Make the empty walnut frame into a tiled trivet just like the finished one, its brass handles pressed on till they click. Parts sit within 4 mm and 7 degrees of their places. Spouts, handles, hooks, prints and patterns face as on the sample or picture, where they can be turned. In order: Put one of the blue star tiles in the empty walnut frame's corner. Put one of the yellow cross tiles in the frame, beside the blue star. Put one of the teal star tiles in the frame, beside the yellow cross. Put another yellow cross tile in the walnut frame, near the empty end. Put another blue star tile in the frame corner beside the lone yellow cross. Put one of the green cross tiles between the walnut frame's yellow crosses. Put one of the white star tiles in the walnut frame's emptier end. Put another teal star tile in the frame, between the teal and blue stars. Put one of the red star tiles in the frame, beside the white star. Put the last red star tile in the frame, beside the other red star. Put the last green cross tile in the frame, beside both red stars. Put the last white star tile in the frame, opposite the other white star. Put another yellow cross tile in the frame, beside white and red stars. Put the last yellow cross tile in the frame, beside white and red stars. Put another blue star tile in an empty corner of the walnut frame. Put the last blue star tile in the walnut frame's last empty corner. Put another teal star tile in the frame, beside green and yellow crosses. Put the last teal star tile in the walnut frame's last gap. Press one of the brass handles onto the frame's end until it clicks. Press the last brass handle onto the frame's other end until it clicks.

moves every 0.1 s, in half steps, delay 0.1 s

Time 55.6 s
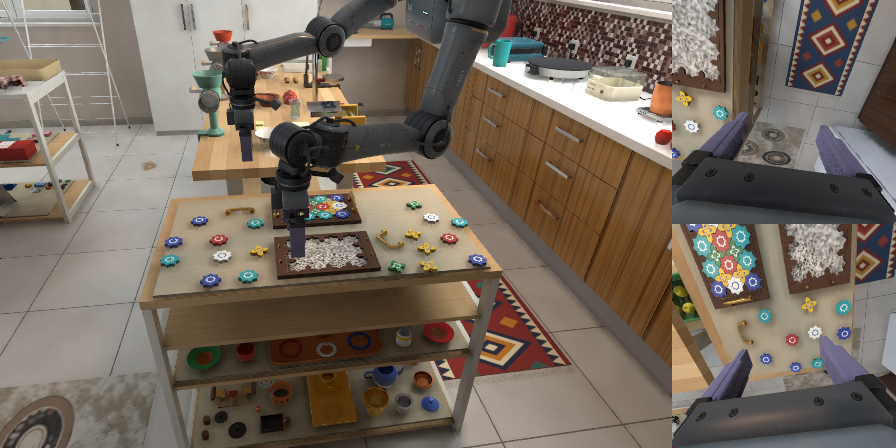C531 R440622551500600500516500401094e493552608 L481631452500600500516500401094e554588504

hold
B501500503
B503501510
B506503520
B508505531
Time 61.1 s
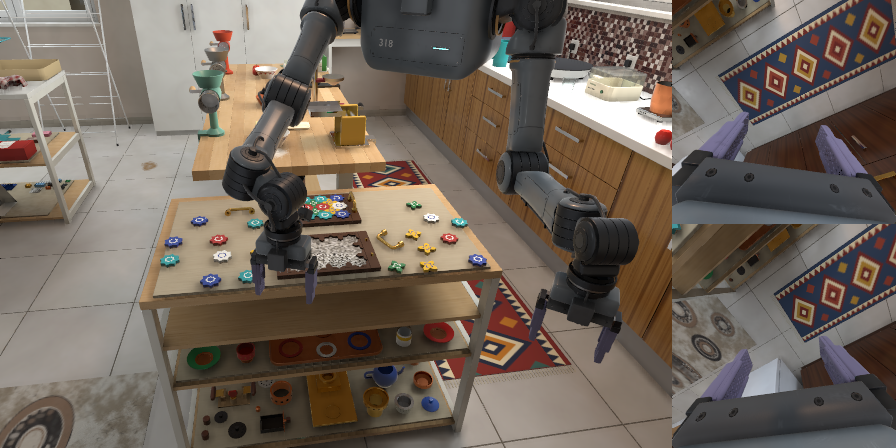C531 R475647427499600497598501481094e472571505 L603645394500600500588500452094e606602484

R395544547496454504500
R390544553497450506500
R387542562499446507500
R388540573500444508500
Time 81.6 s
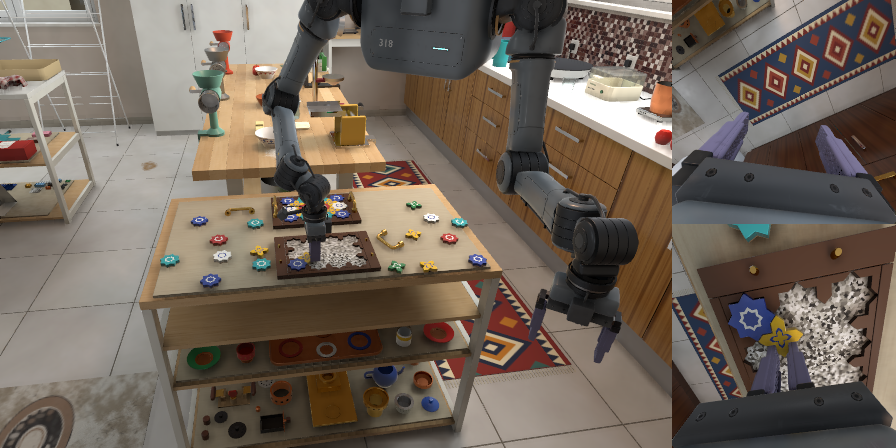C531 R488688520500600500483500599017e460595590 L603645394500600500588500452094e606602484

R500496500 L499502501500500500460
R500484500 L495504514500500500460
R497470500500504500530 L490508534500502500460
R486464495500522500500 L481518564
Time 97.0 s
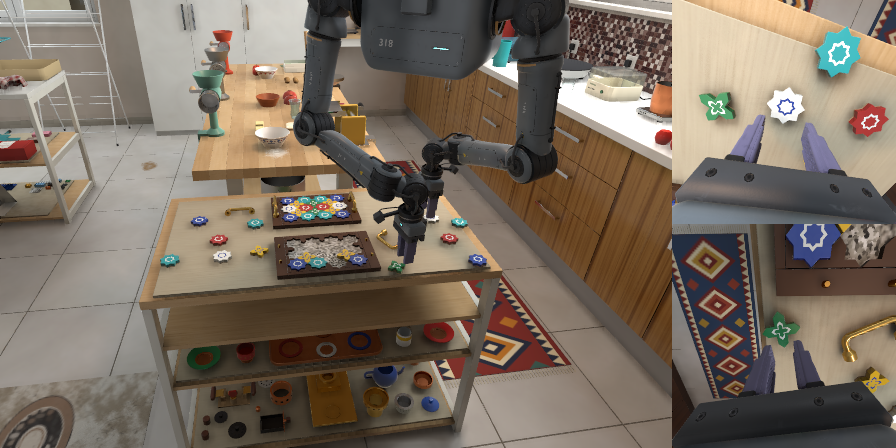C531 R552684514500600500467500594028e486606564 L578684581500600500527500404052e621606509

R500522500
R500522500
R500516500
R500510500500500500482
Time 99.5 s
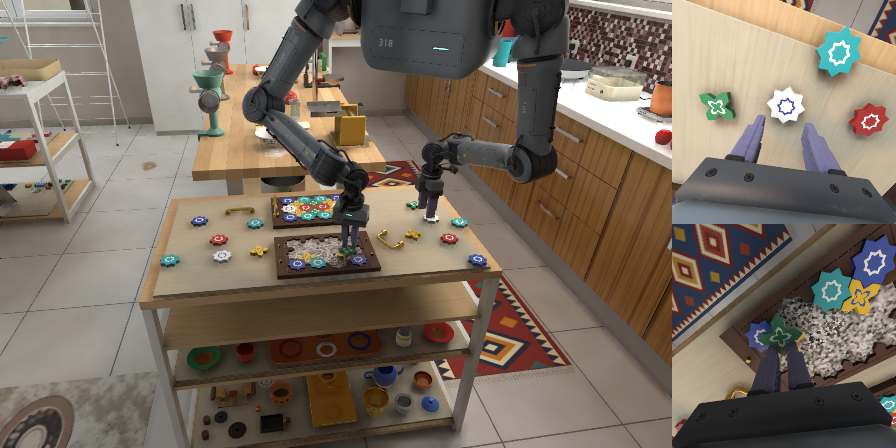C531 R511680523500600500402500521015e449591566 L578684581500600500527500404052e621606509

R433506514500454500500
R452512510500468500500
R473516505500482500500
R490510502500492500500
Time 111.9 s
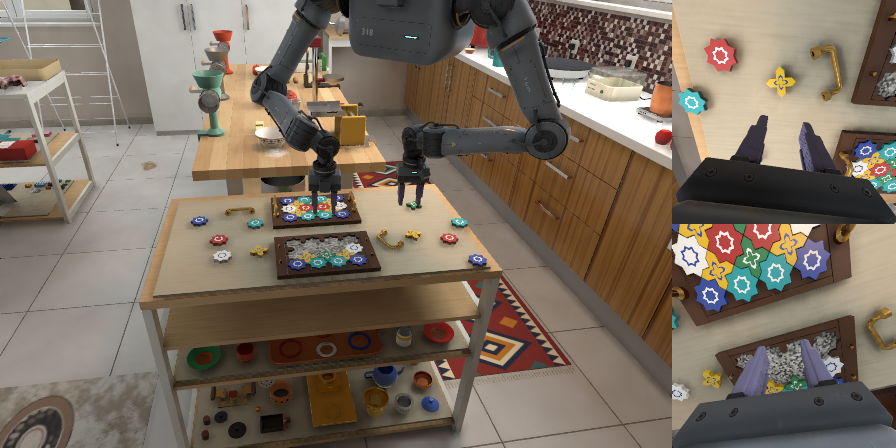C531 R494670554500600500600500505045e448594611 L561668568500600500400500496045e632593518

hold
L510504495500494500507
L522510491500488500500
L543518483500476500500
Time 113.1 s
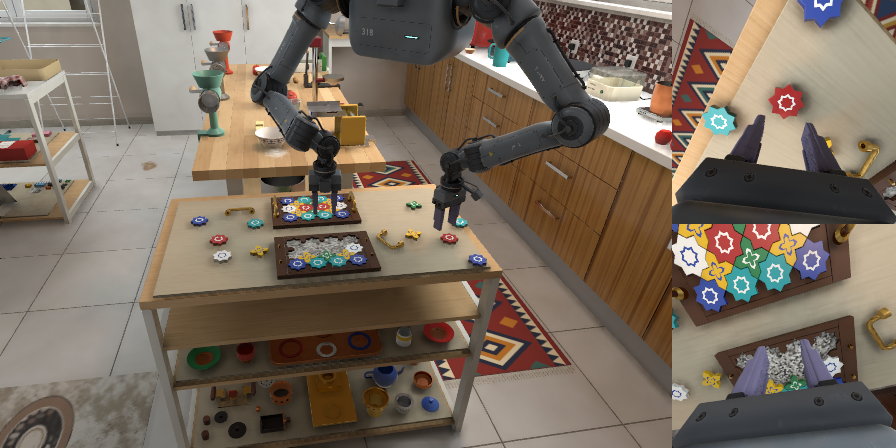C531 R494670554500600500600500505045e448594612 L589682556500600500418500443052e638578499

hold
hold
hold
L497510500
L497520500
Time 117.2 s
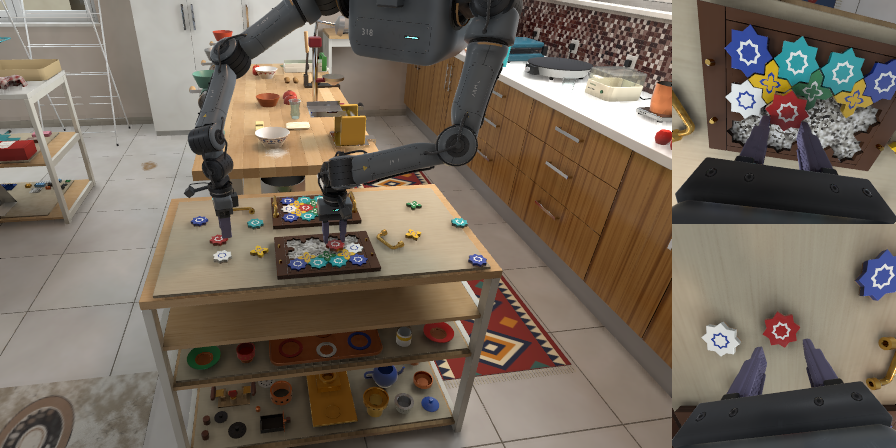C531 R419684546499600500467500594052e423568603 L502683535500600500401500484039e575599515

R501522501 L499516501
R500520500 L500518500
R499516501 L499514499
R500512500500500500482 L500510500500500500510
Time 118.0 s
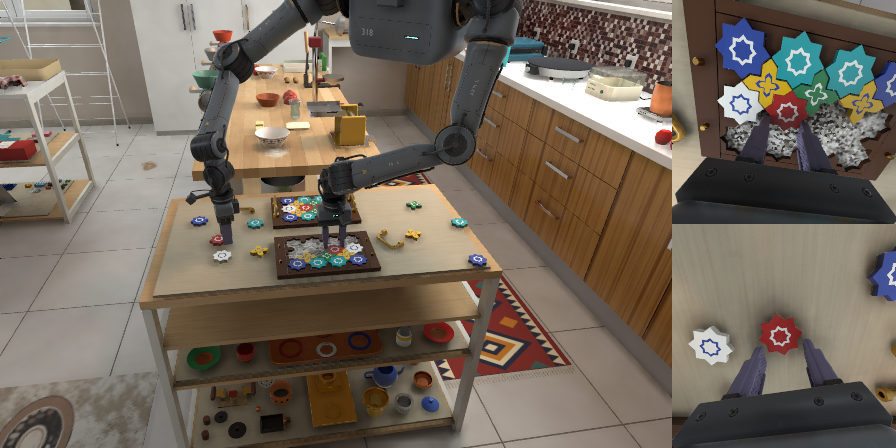C531 R419690546499600500467500594050e425571601 L502688535500600500401500484040e574599514

hold
R500498500 L500498500
R500486500 L500484500
R504470498500496500500 L504468507500498500483
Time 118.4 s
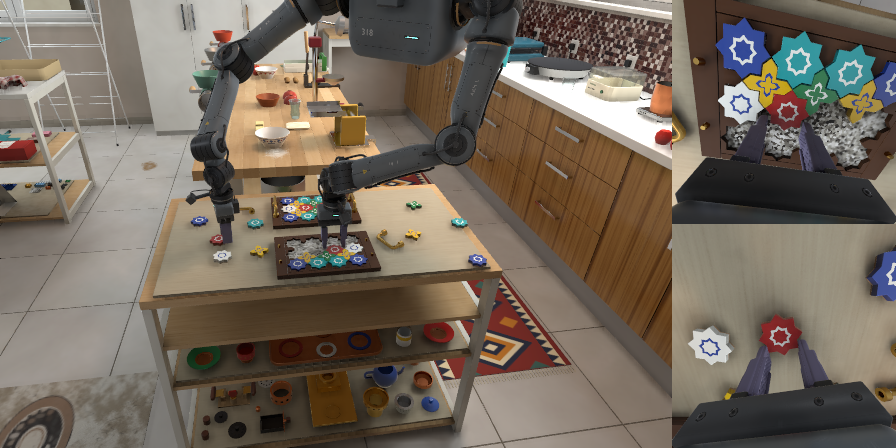C531 R419689546500600500467500594039e425571601 L502687535500600500401500484045e574599514

R524456495500486500500 L527466530500486500500
R549454491501472499500 L553472558500474500500
R577472487501458499500 L576486582500466500500
R591490484500450500500 L585496593500458500500
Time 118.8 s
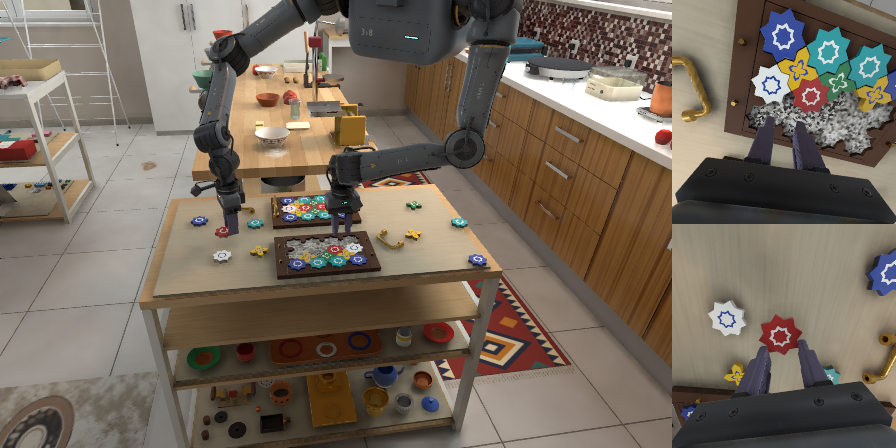C531 R426681545500600500453500588039e422567604 L509680544500600500404500471028e581602519

R594498481500446500500e509502470 L590500597499454499500
R594500481500446500500e513504463 L590500597500456500500
R591500481500446500500 L587500597500456500500
R591502481501444499500 L588502596501454499500
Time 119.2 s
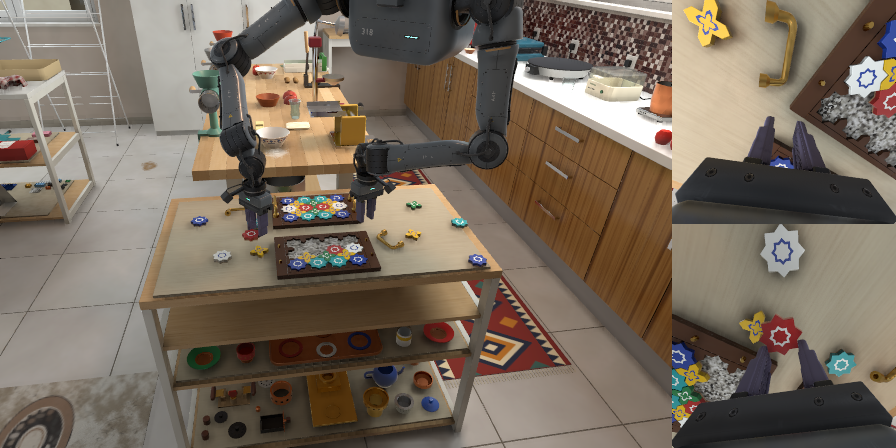C531 R447680541499600500421500562039e424567598 L529680565500600500419500441028e600605527

R590500483501444499500 L588500599501454499500
R590500483499446499500 L587500597500456500500
R593500483500446500500 L587500597500456500500
R591500484500446500500 L587500595500456500500
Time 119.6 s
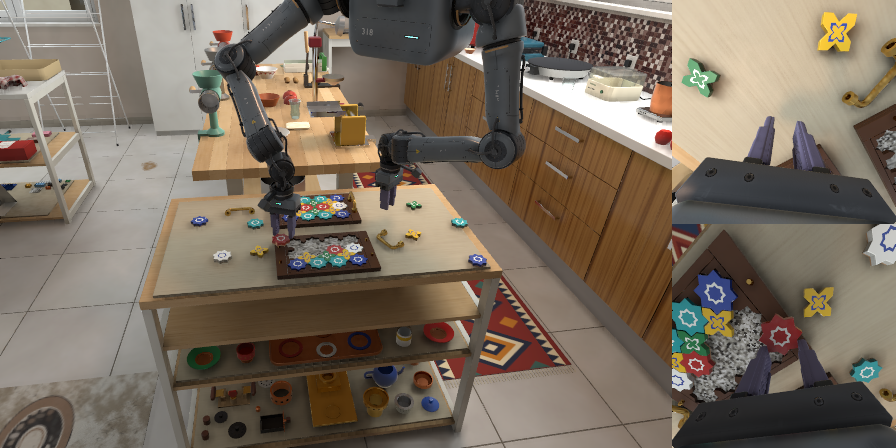C531 R467680537500600500403500524039e429570589 L548680586500600500445500417028e608603525

R587502483500450500500 L582502588501460501500
R576504486500456500500 L571506577501466501500
R553510490500470500500 L547514552501478499500
R528516493500484500500 L525520529501488499500
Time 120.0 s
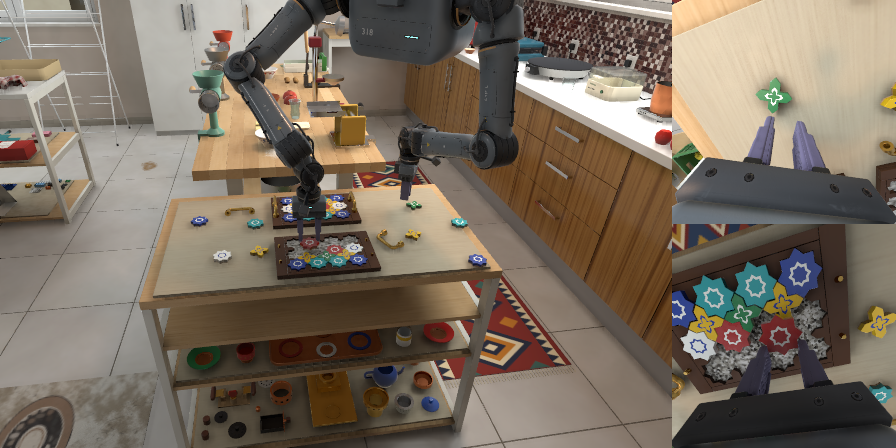C531 R485681533500600500401500488039e437572578 L565681604500600500470500405028e602604524

R511512497 L509514514
hold
hold
hold
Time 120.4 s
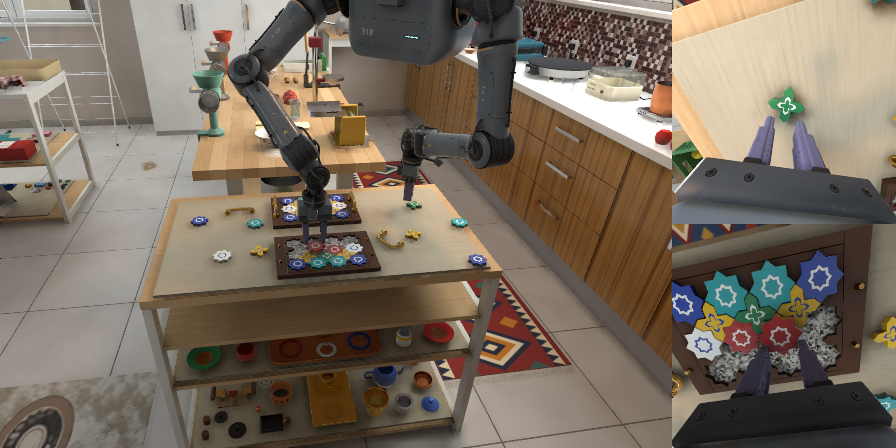C531 R487683533500600500401500484039e440574575 L567684607500600500474500404028e601605526

R500504500 L501512501
R500510503500502500500 L501522501
R500516503 L500524500
R500518500 L500522500
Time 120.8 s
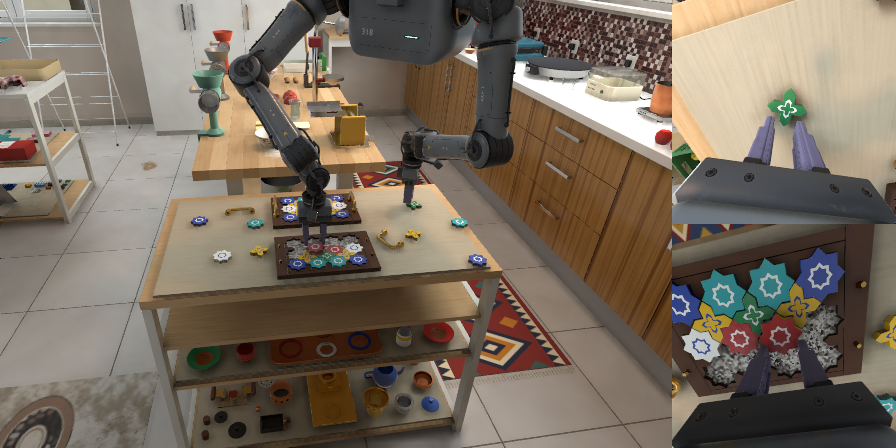C531 R487685533500600500401500485039e441574575 L567687607500600500473500404028e600605527

R500516500 L500516500
R500512500500500500510 L500512500500500500482
R500506500500500500506
hold
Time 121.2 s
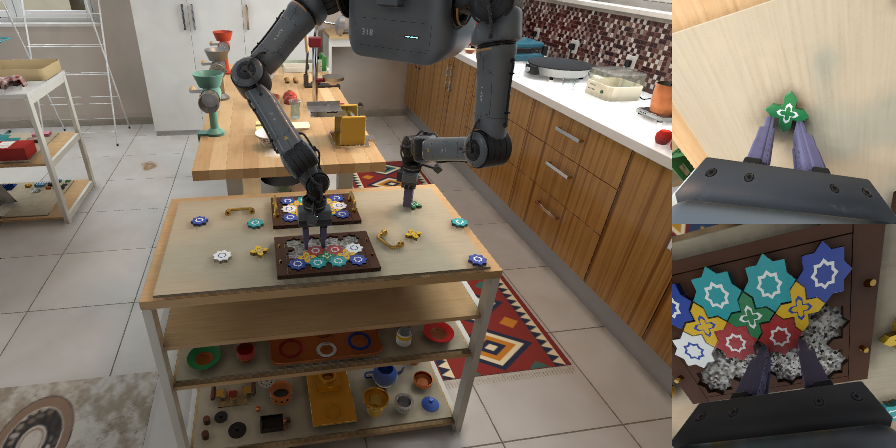C531 R487688533500600500401500485039e442576575 L567690607500600500473500404028e600605528

hold
hold
hold
hold
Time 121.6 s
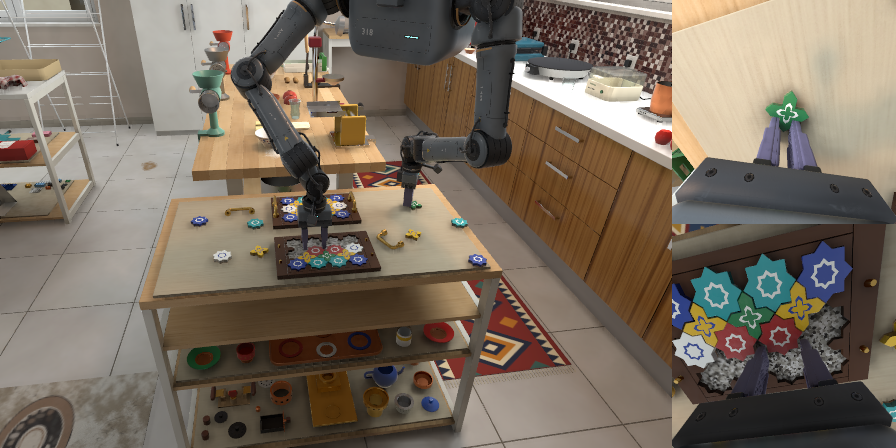C531 R487688533500600500401500485045e442576575 L567690607500600500473500404015e600605528

hold
R500496500 L500498500
R500484500 L500482500
R493470499500500500507 L494466495500502500500
R462466494500504500500 L472456474500512500500
R423470491500508500500 L444456448500524500500
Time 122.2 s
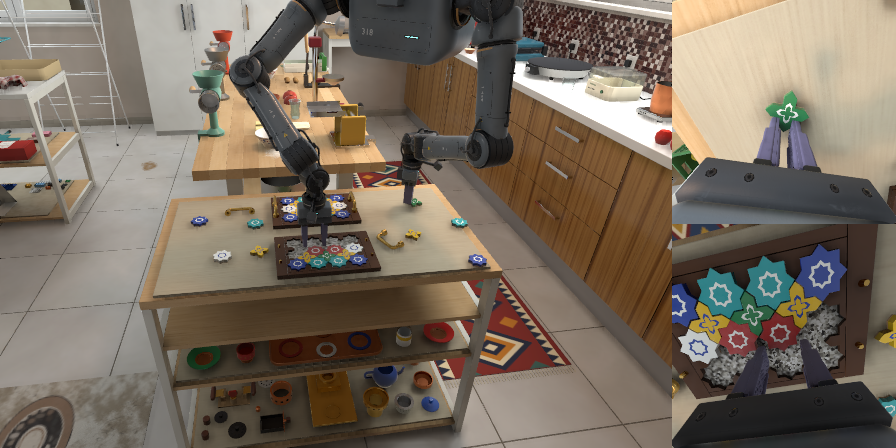C531 R487684533500600500401500485045e440574576 L567686606500600501473501404015e601605526

R391482491500510500500 L418474429500534500500
R377494491500510500500 L405492417499540501500
R372500490500510500500 L402500411499544501500
R374500489500510500500 L399500409500544500500e487508526
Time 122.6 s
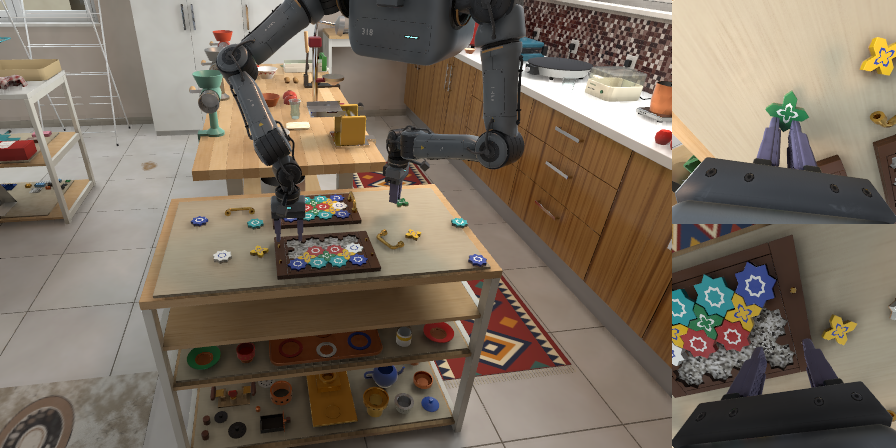C531 R465680531500600500400500491052e431568581 L551680592500600501451501413015e607604525

R374500489500512500500 L399500409500544500500e467510527
R374500492500512500500 L399500409497546500500e453510521
R382502491500510500500 L401500410497546500500e437506512
R396506491500508500500 L401500410500544500500e421502497
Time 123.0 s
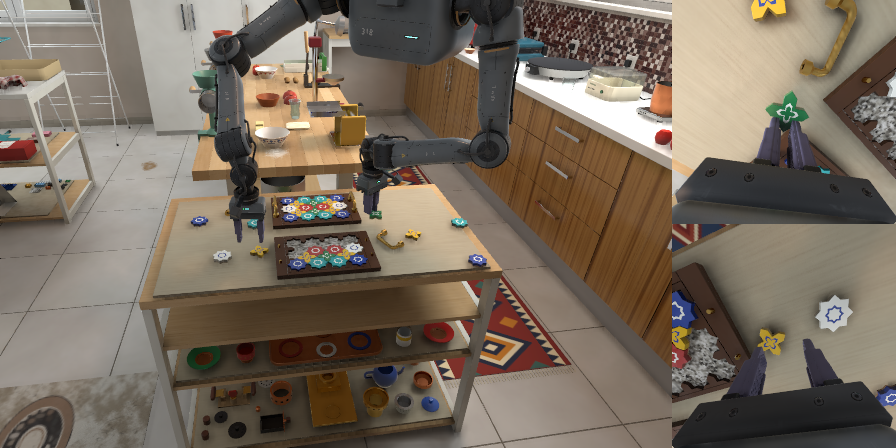C531 R438680529500600500400500500052e426563585 L529680572500600501424500435015e601606531

R430514492499506501500 L399500409500544500500
R464520494 L404500410500544500500
R489516500 L409500418500540500500
L420502428499534501500
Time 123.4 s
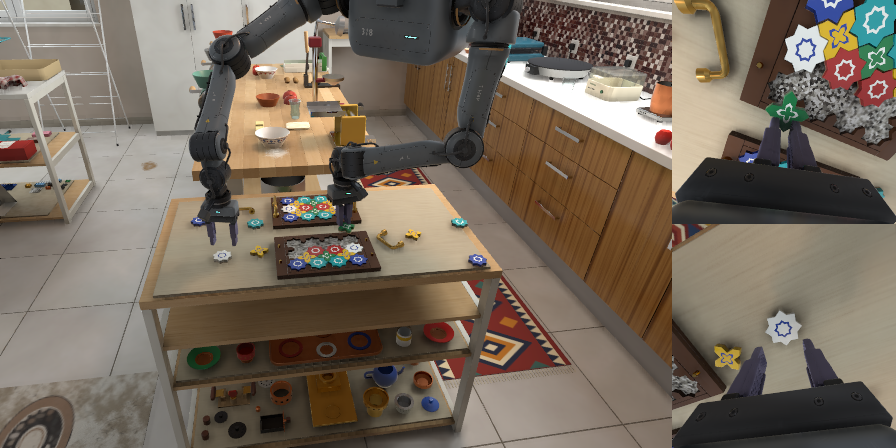C531 R421683528500600500400500504052e427563583 L507681553500600501406501465015e581604527

L442508448499524501500
L469516471500514500500
L491512489
L497504497
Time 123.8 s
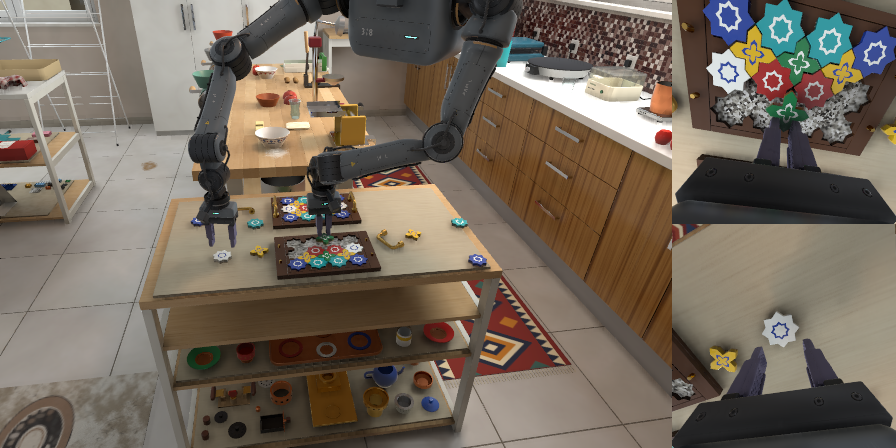C531 R421684528500600500400500504052e428564582 L494683541501600500401501483015e567599520

hold
hold
R500514500 L501506501
R500526500 L502512504500498500500
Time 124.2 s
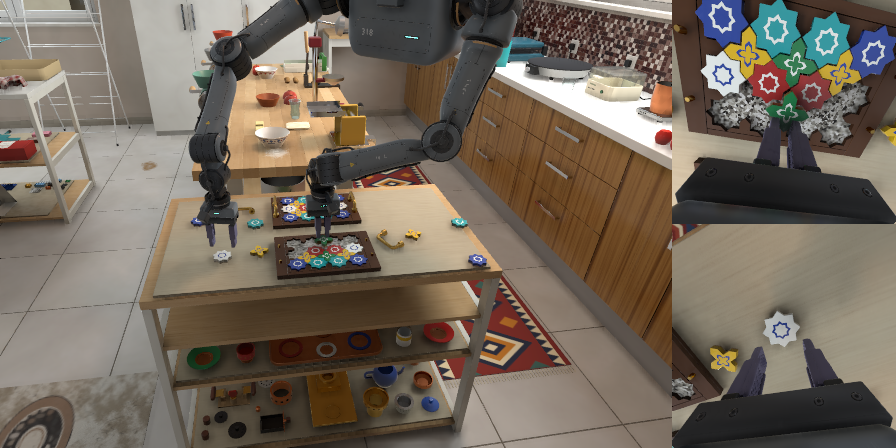C531 R421684528500600500400500504052e428564582 L493683541500600500401500484015e567599520

R500526500 L503516503
R499522501 L499516501
R499516501 L499514499
R500510500500500500482 L500512500500500500510
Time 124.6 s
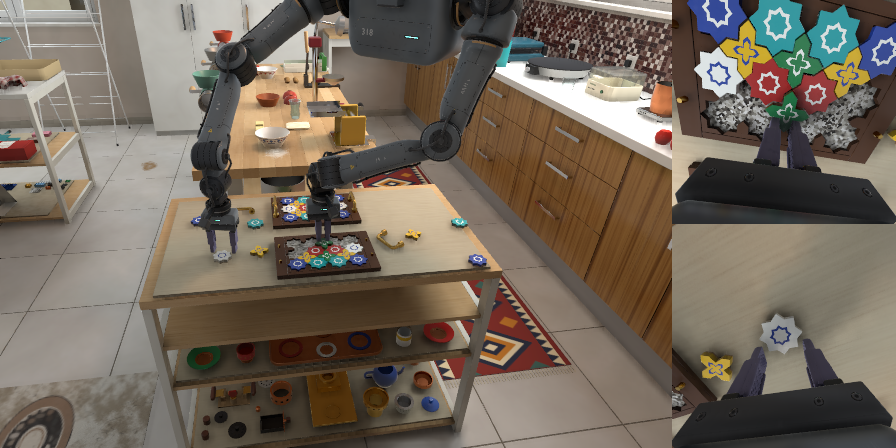C531 R421690528500600500400500504052e431567580 L493687541500600500401500483015e566598520

R500506497 L500506500500500500507
L500502500
hold
hold
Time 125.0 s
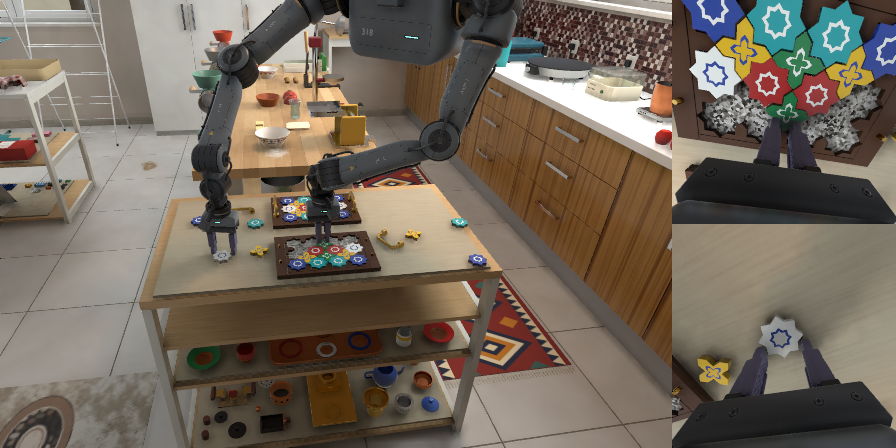C531 R421691528500600500400500504041e433568579 L493688541500600500401500483017e566598520

hold
R501496501 L500498500
R501484501 L500486500
R504468501 L506474503500500500506
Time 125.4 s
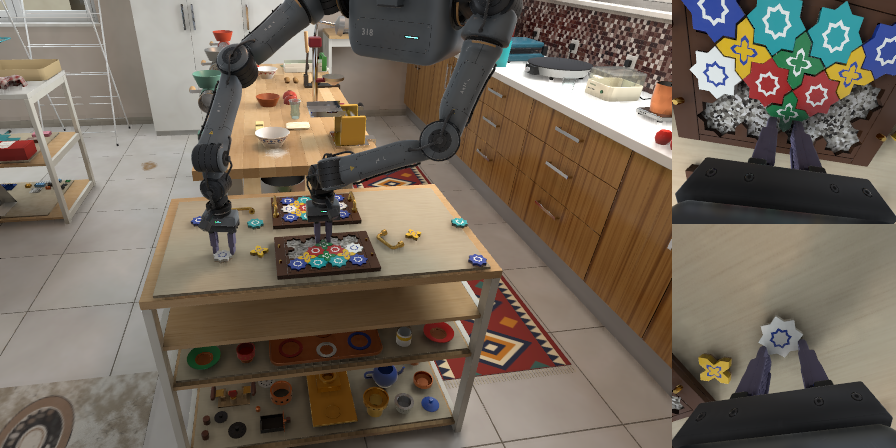C531 R421690528500600500400500504039e432568579 L493687541500600500401500483022e566598520

R531454499500496500500 L529466510500498500500
R567450502500492500500 L562468519500496500500
R604470506501488499500 L593480527500496500500
R623492509501486499500 L610494532500494500500
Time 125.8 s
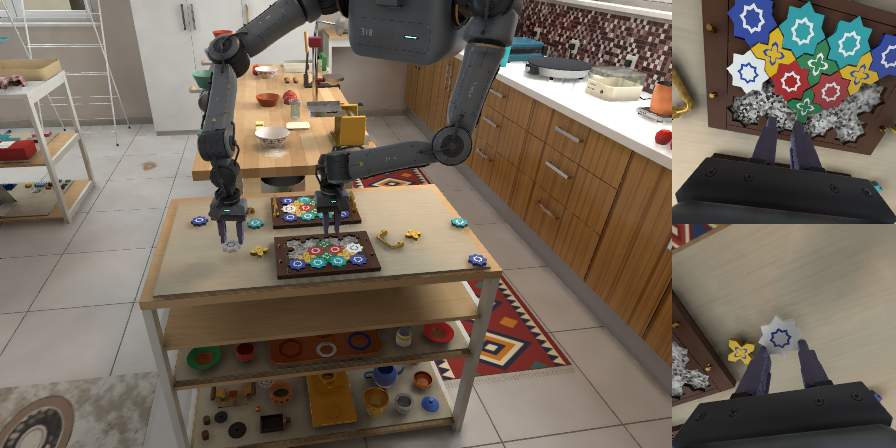C531 R431680528499600500400499500039e426563584 L502680544500600500402500481027e574601521

R632500505500486500500e515512484 L617500533500494500500
R629500505500486500500 L616502534500494500500
R619502504500486500500 L613502534500494500500
R608506505501486499500 L614502536501494499500
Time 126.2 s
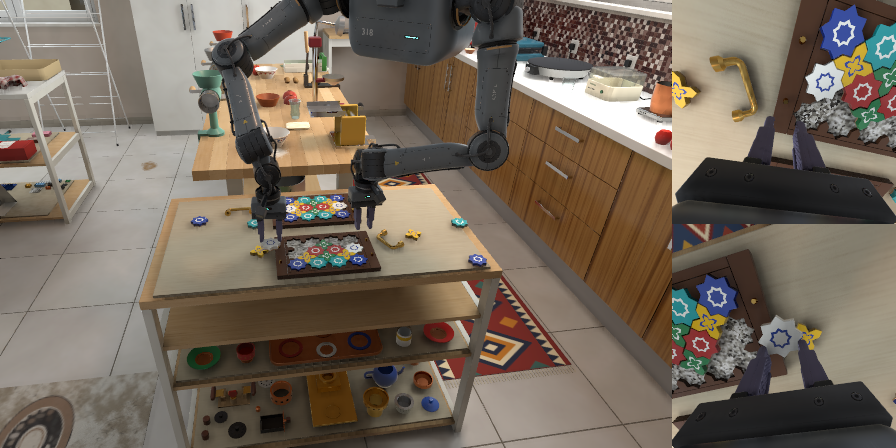C531 R459680530499600500401499489039e429565582 L527680551499600500403499477028e597604521

R575512505 L616500534501494499500
R541516503500496500500 L612500533500494500500
R513512501 L602504532500494500500
L587508527
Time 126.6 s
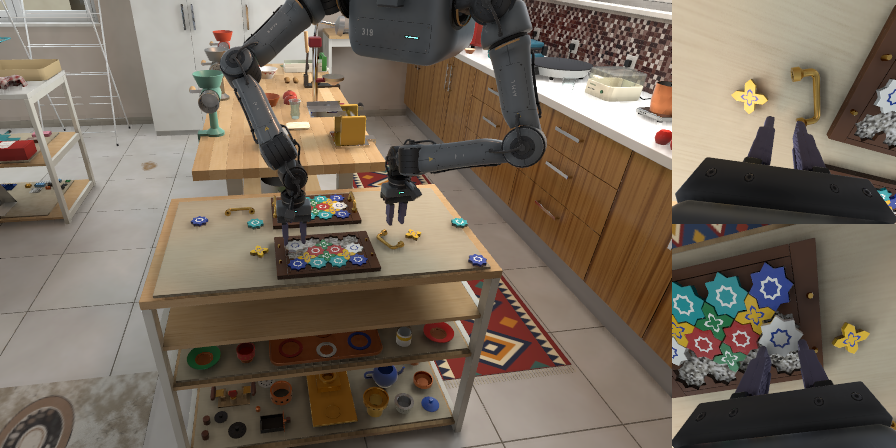C531 R473683530500600500401500484039e435569577 L552680558500600500404500472028e616598513

R497500500 L559516516500498500500
L529520508500498500500
L510516504
hold
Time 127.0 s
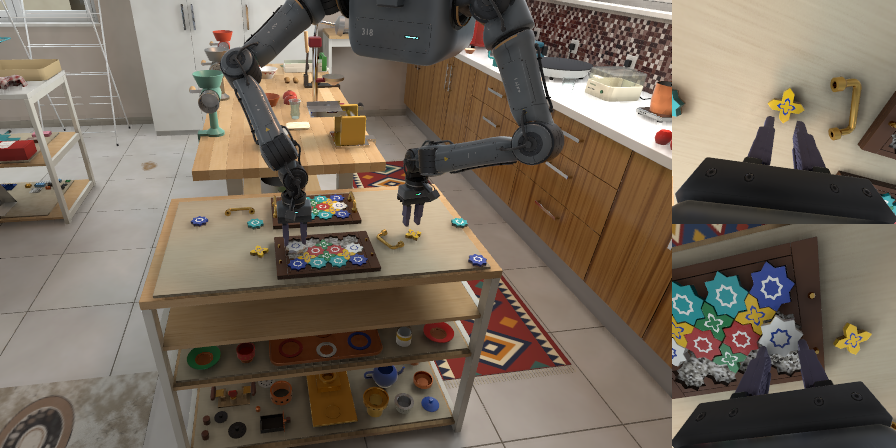C531 R473683530500600500401500484039e435570577 L563684562500600500404500470028e620592504

L500500500
hold
L500502500
R501506499 L499510501
R500514497 L496520502
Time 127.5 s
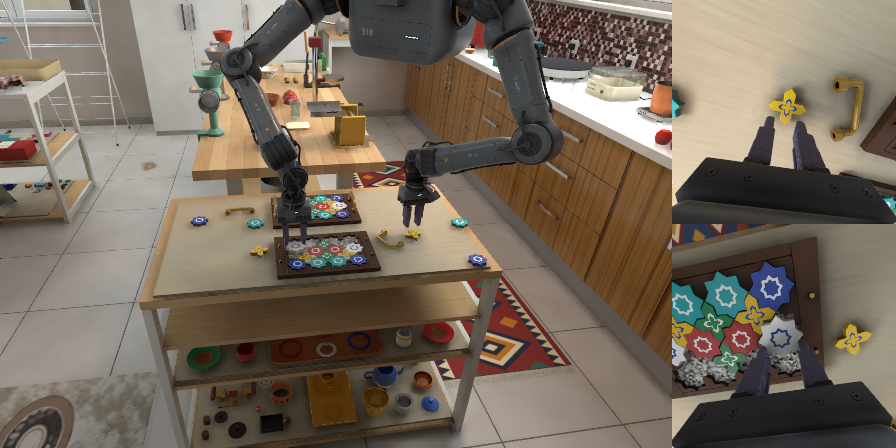C531 R473683530500600500401500484039e435570577 L563684562500600500404500470028e619592503

R501518499 L497522500
R501518499 L499520501
R500516500 L500516500
R500512500499500499510 L500512500500500500482
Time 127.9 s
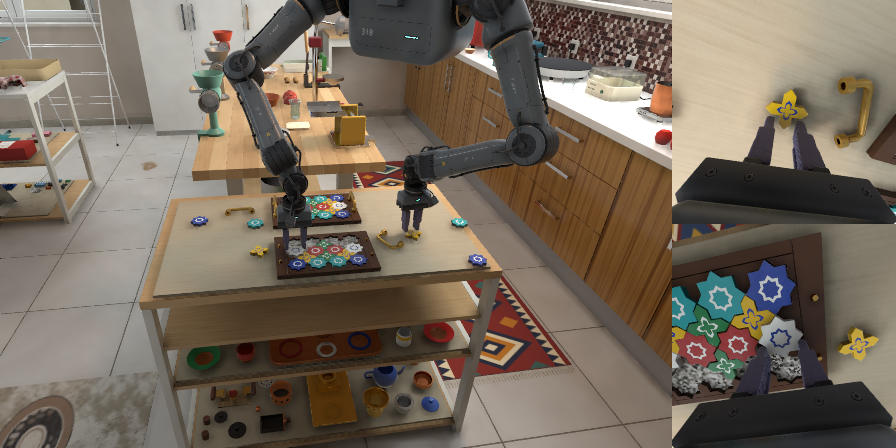C531 R473687530500600500401500484039e437572577 L563689562500600500404500471028e617593504

R500506500500500500506
R499502501500500500500
hold
L500500500
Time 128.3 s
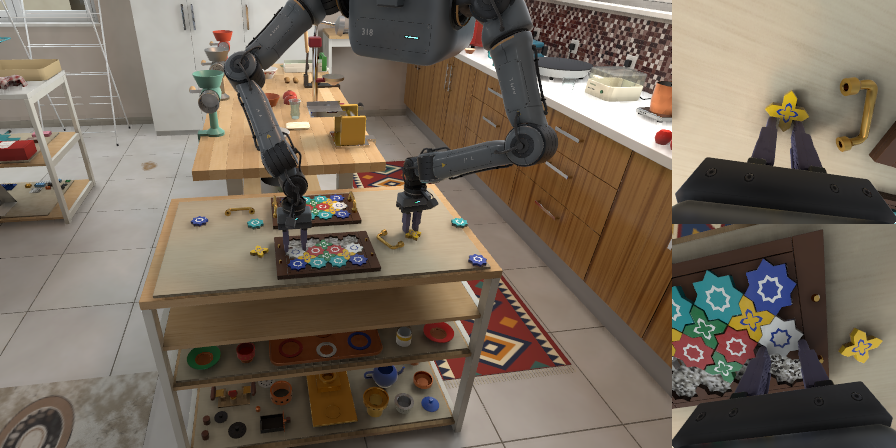C531 R473688530500600500401500484045e438572577 L563690562500600500404500470016e616593504

hold
R500500500 L500498500
R500488500 L500486500
R496476502500500500483 L496472499
R475464504500496500500 L476458491
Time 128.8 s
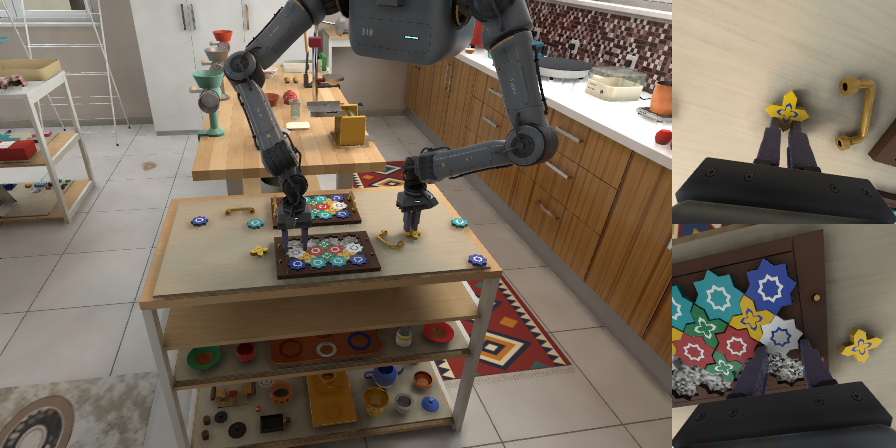C531 R473687530500600500401500484045e437572577 L563689562500600500404500470015e617593504

R451460506500490500500 L449452485500502500500
R418474511500484500500 L418468473500506500500e483530550
R400494519500482500500 L398490465500508500500
R402504518500482500500 L388500461500508500500
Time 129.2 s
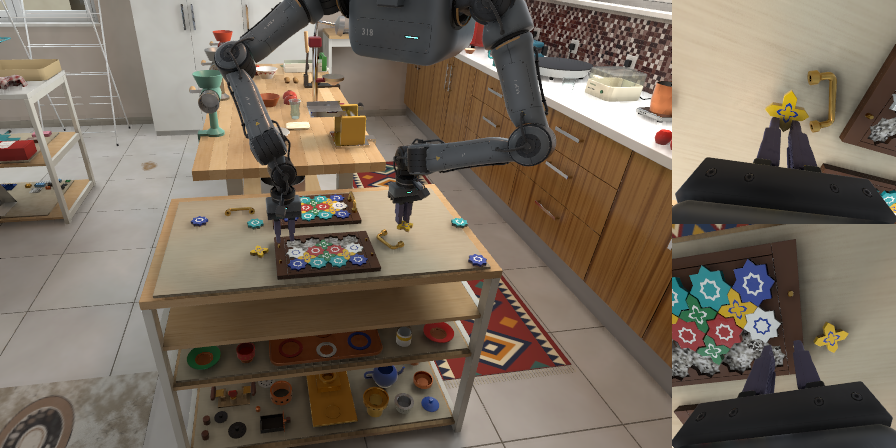C531 R463680532500600500403500477028e430565581 L553680558500600500404500473015e618596510

R417510513500484500500 L387500463499508499500
R449516507500490500500 L390500463499508499500
R475520504500496500500 L390500463500508500500
R493514502500498500500 L400502464500508500500
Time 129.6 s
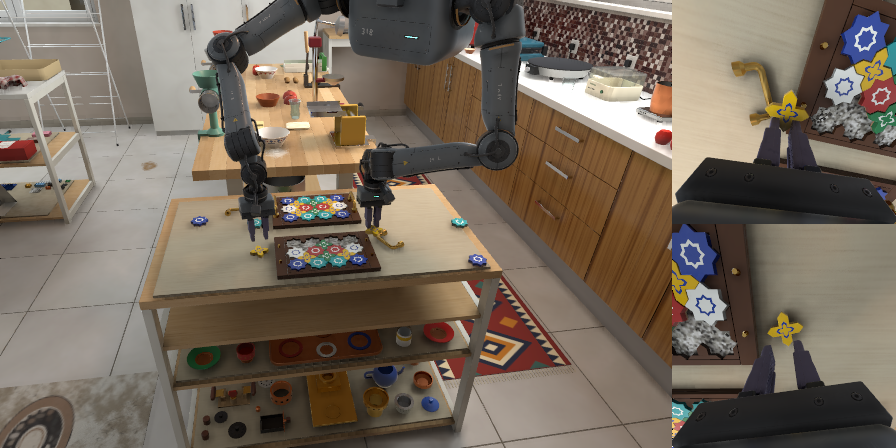C531 R445682535500600500406500466028e425562586 L528680550500600500402500478015e600603520

L413504468499506501500
L440510479499504501500
L469514490
L490510496
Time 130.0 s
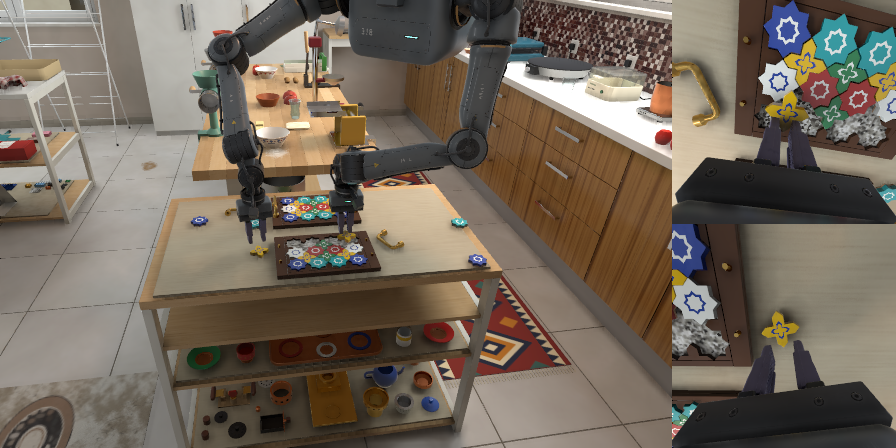C531 R444684535500600500406500465028e426563586 L509682544500600500401500483015e582602519

hold
hold
hold
R500510500 L500506500500502500500
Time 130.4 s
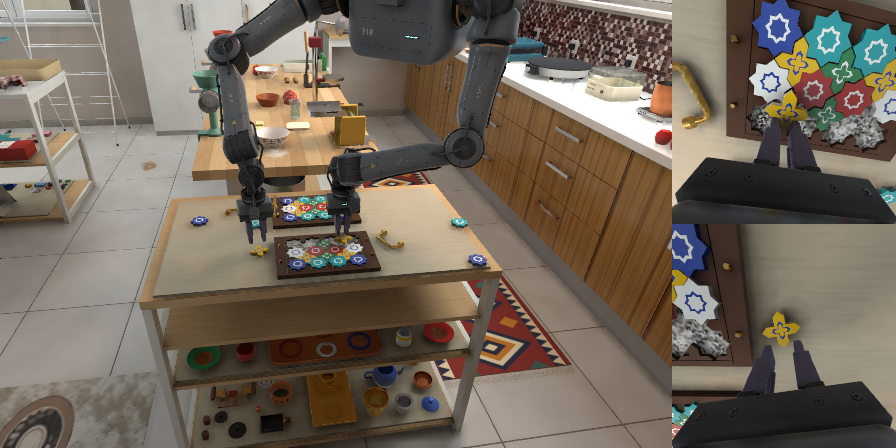C531 R444684535500600500406500465028e426563586 L508683543500600500401500483015e581602519

R500522500 L499512499
R500524500 L500516497
R500520497 L500518500
R499516499 L500516500
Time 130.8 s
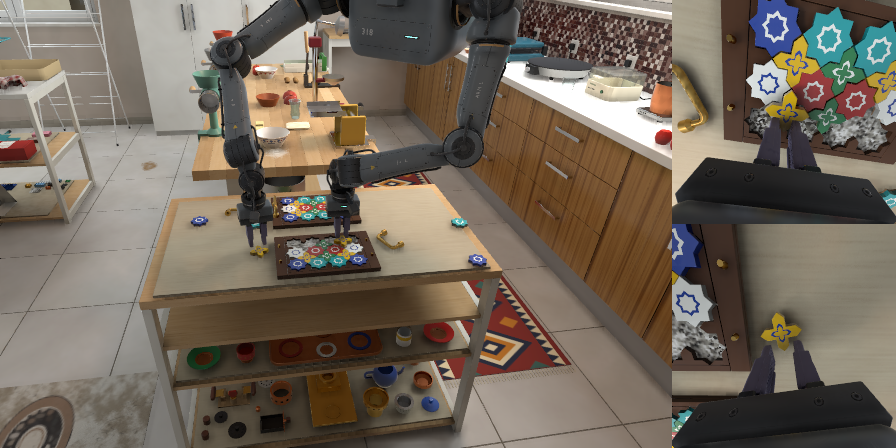C531 R445688535500600500406500465028e427565585 L508685543500600500401500484015e580601518

R500512500500500500482 L500510500500502500510
L500506500500500500507
R500502500
hold
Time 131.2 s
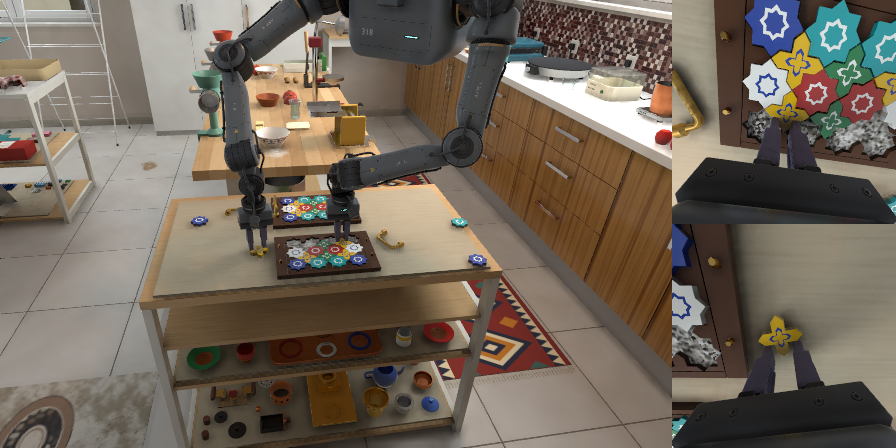C531 R444690535500600500406500465028e429566584 L508688543500600500401500484016e580601517

hold
hold
R500498500 L500498500
R500484500 L500482500
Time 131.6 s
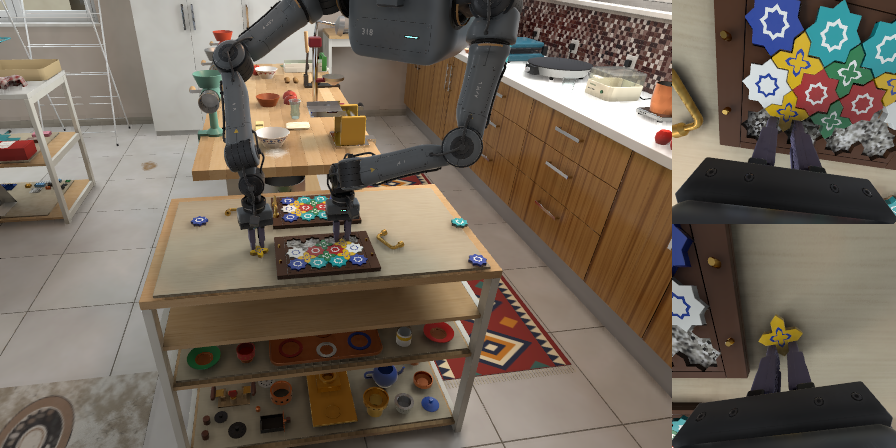C531 R444690535500600500406500465015e429566584 L508688543500600500401500484022e580601517

R504470501 L507468498500498500530
R527456503500504500500 L538466492500484500500
R560452506500510500500 L577472485500468500500
R595468509500514500500 L611486478500454500500
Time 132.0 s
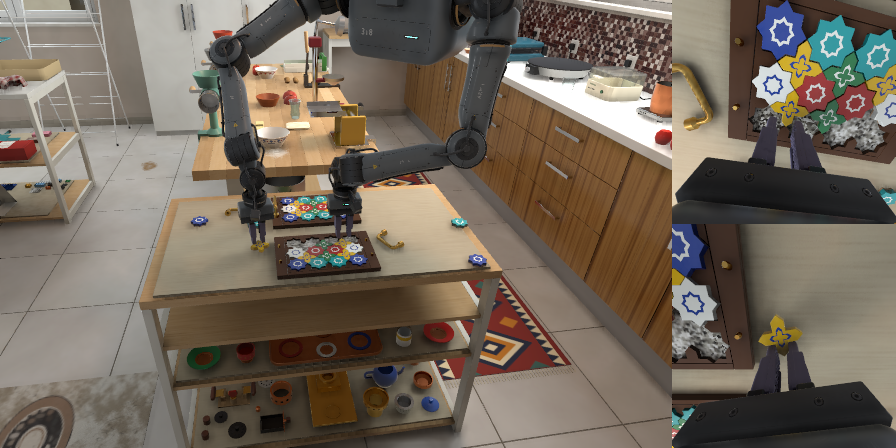C531 R446684535500600500406500466015e426563586 L510682542500600500402500479022e585602519

R614490513500518500500 L626496473501446499500
R615502512500518500500 L632500470501442499500
R601506509501516499500 L629502470500440500500
R567512508501510499500 L628502472500440500500
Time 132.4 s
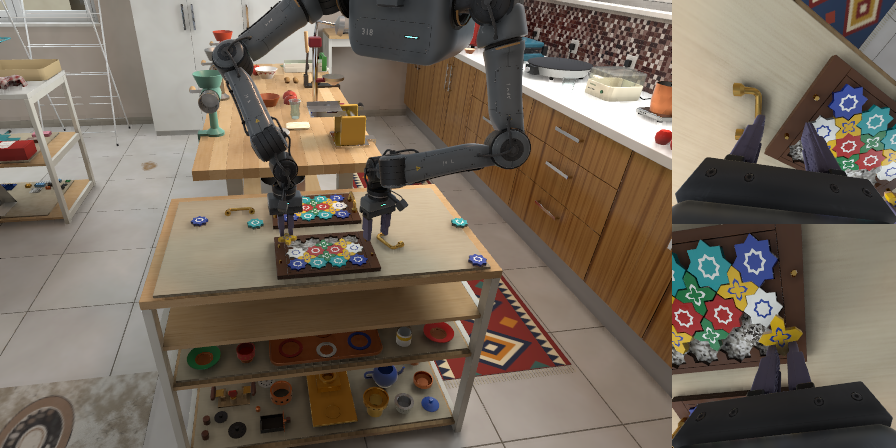C531 R469680538500600500402500478015e429567584 L536680537500600501417500444052e612601519

R537516504500506500500 L626500473500442500500
R513512504 L624500473500442500500
R503504500 L625500472499440499500
L626500473500442500500
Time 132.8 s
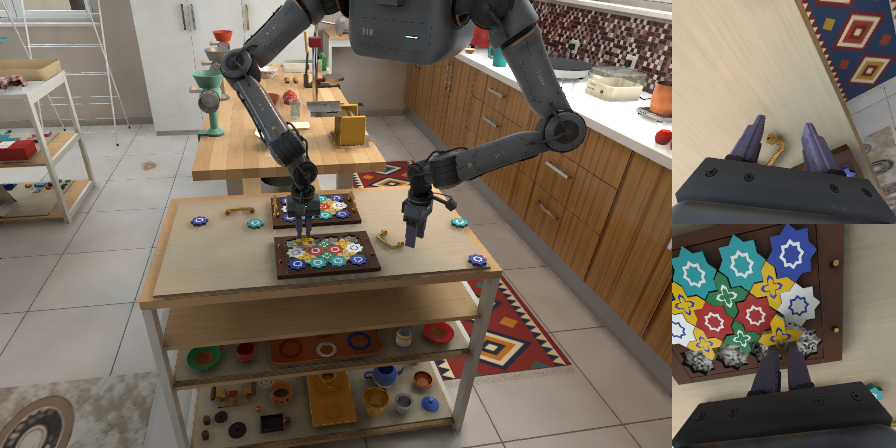C531 R479683539500600500401500484015e434572582 L564680531500600501450500413052e640587516

L626502473500444500500
L618504473500448500500
L600506478500456500500
L566514485500472500500
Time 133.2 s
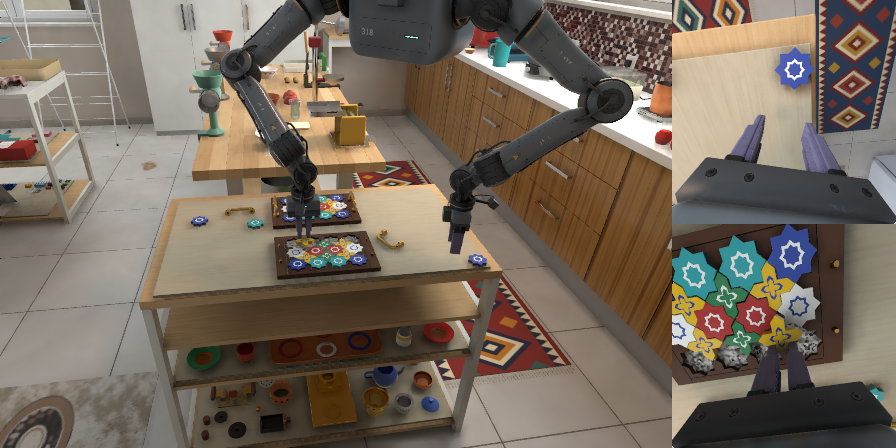C531 R479683539500600500401500484015e434572582 L592681524500600500491500400052e658568513

L535520492500486500500
L513516498500494500500
hold
hold
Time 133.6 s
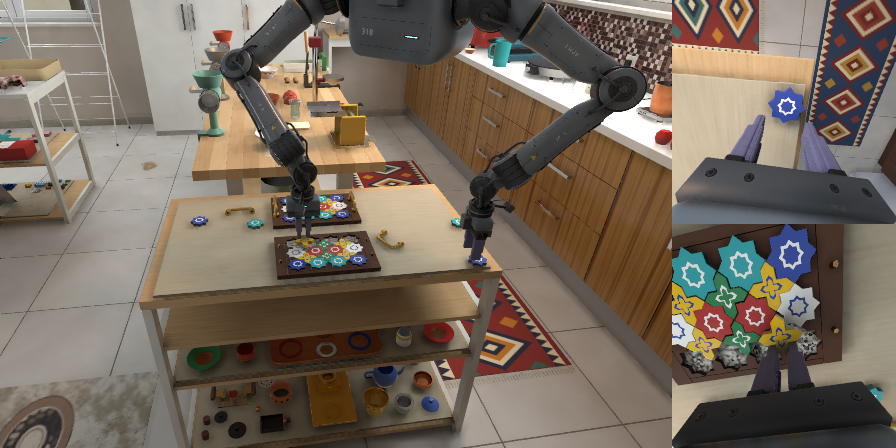C531 R479683539500600500401500484015e434572582 L601684522500600501506501400052e661562512

hold
R500508500 L499510499
R501514501500502500500 L499518499e492514500
R501518501 L499522501
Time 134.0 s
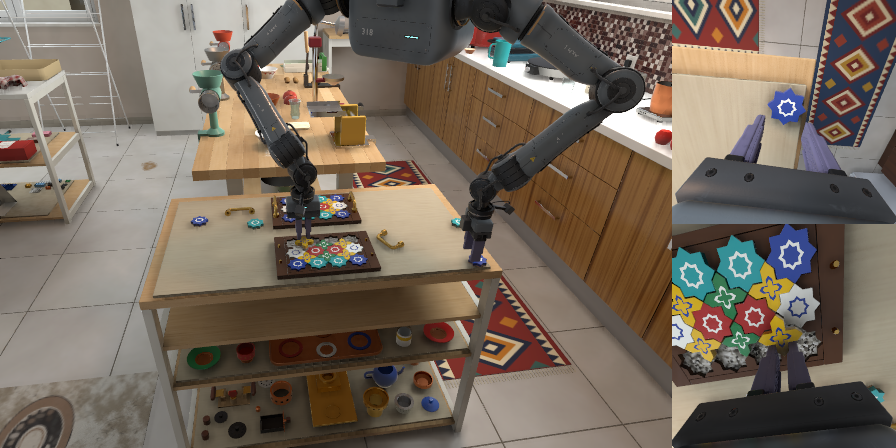C531 R479684538500600500401500484015e434572582 L601685522500600501506501400052e661563512

R500518500 L500520500
R499516501 L500516500
R501512501500500500510 L500512500500500500482
R501506501500500500507 L500506500
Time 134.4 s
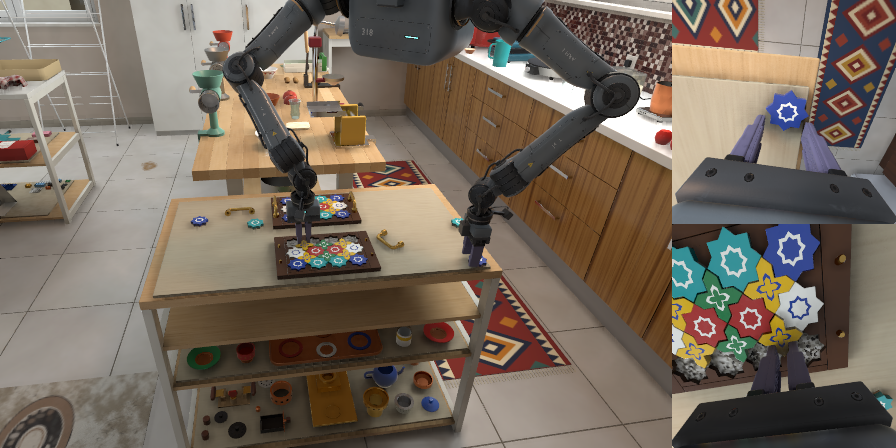C531 R479688539500600500401500485015e436574582 L601689522500600500506500400052e659566513

hold
hold
hold
hold
